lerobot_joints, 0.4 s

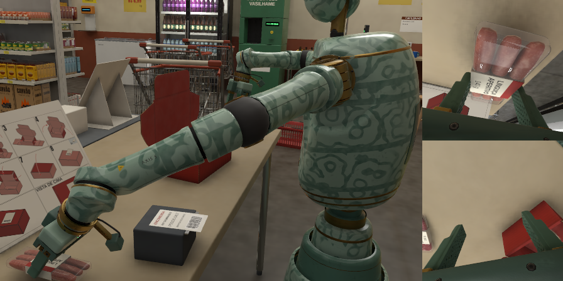R joints 91 65 -82 117 114 -93 30, 472 -266 152, 16 19 -97, -75 66 0, 82. L joints 83 73 -104 45 147 -43 -35, 525 702 44, 58 3 -82, -5 100 0, 58. Torso joints 285. Base. Camera -4 1207 502, 34 -89 -29, -93 -37 2
{"right_j1.pos": 91.0, "right_j2.pos": 65.3, "right_j3.pos": -81.6, "right_j4.pos": 117.1, "right_j5.pos": 114.1, "right_j6.pos": -92.7, "right_j7.pos": 30.3, "right_grip.pos": 75, "left_j1.pos": 83.3, "left_j2.pos": 72.8, "left_j3.pos": -104.4, "left_j4.pos": 44.5, "left_j5.pos": 147.4, "left_j6.pos": -43.2, "left_j7.pos": -35.1, "left_grip.pos": 52, "t1.pos": 285.0, "forward.pos": 0.0, "left.pos": 0.0, "turn_left.pos": 0.0}

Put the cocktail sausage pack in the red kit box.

{"right_j1.pos": 91.0, "right_j2.pos": 65.3, "right_j3.pos": -81.6, "right_j4.pos": 117.1, "right_j5.pos": 114.1, "right_j6.pos": -92.7, "right_j7.pos": 30.3, "right_grip.pos": 75, "left_j1.pos": 90.5, "left_j2.pos": 82.7, "left_j3.pos": -104.5, "left_j4.pos": 76.0, "left_j5.pos": 127.4, "left_j6.pos": -41.4, "left_j7.pos": -25.4, "left_grip.pos": 45, "t1.pos": 285.0, "forward.pos": 0.1, "left.pos": -0.1, "turn_left.pos": 0.0}
